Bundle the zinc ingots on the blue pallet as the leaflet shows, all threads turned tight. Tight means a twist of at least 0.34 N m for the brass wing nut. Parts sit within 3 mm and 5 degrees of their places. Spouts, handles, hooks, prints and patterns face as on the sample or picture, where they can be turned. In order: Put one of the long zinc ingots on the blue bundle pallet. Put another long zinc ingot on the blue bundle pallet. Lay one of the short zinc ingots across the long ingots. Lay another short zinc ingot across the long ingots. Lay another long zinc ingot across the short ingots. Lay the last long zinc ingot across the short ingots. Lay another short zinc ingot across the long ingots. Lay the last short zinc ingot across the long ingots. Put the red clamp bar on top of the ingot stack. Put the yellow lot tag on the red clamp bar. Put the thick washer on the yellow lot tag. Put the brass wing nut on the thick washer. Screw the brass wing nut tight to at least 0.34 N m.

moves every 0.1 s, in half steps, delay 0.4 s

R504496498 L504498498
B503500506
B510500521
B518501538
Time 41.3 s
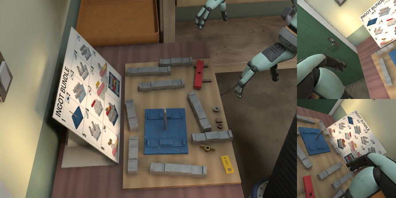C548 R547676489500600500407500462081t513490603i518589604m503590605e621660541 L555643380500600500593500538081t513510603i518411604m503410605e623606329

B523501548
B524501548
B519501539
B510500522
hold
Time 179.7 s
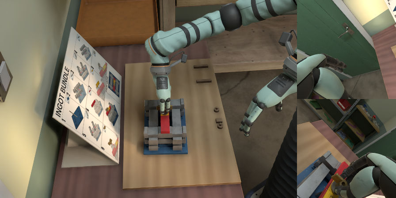C548 R503709422500600500498500400011t513525605i518548605m503549605e562668485 L552644356500600500585500553081t513510603i518411604m503410605e626582318

R504500498500502500500
R504500498500516500500
R502500499500530500500
R502500499500538500500
R502500499500540500500
R502500499500540500500
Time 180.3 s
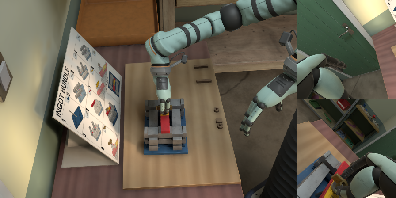C548 R503709422500600500489500401011t512525605i517548605m503549605e562669486 L552644356500600500584500553081t513510603i518411604m503410605e626582318

R502500499500538500500
R502500499500538500500
R502500499500536500500t502511497i500496498m500495498e514514502
R504500498500524500500t501504499i500499499m500498499
Rt500499500i500501500m500501500
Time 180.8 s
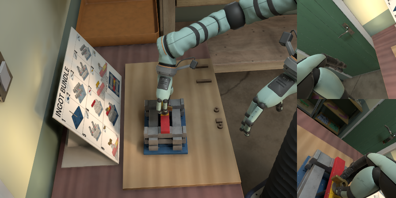C548 R503709422500600500458500409011t511525604i517548605m503550605e566670490 L553644356500600500584500554081t513510603i518411604m503410605e626582318

Rt500499500i500501500m500501500
Rt501498500i500502500m500502500
Rt501498500i500503500m500502500
Rt501495500i500508500m500507500
R502496499t501490500i500514501m500512500
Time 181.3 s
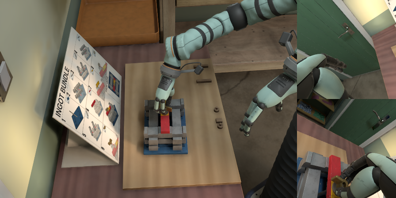C548 R503709422500600500442500418014t510523605i518549605m503551605e568672491 L552644356500600500584500553081t513510603i518411604m503410605e626582318

Rt501486500i500517501m500516500
Rt501485500i500517500m500516500
Rt501491500
hold
hold
hold
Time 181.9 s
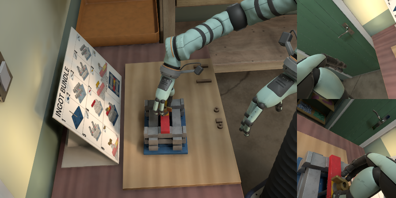C548 R503710422500600500442500418040t512512605i518564606m503565606e568672491 L552644356500600500584500553081t513510603i518411604m503410605e626582318

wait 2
R501496488
R502496477
R505496470
R503496467
R498498465
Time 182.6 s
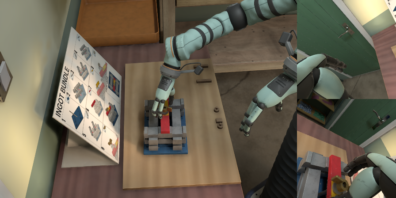C548 R502710421500600500442500418055t513505605i518573605m503573605e568672490 L552644356500600500584500553081t513510603i518411604m503410605e626582318

R491496464
R479496472
R470496481t502504500
R468496494t502506500
R466496508t501508500
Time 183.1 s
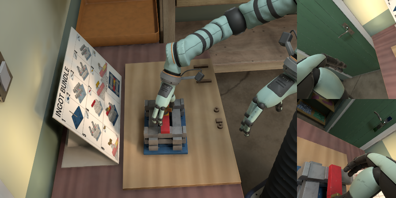C548 R502710413500600500442500418057t512503604i518573605m503573605e565673483 L552644356500600500584500553081t513510603i518411604m503410605e626582318

R471496522
R480496532t497508500
R495498538
R509500540t495502500
R523500536t495499500
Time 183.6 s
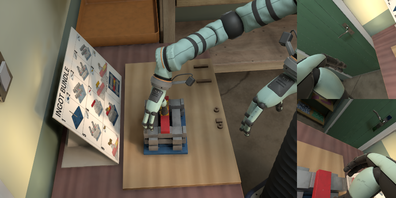C548 R493710412501600500442500418055t516505604i518573605m503573605e561671478 L553644355500600500584500554081t513510603i518411604m503410605e626582318

R535498525t496497500
R542498508t498495500
R541498493t500494500
R534498478t501492500
R527496469t503492500
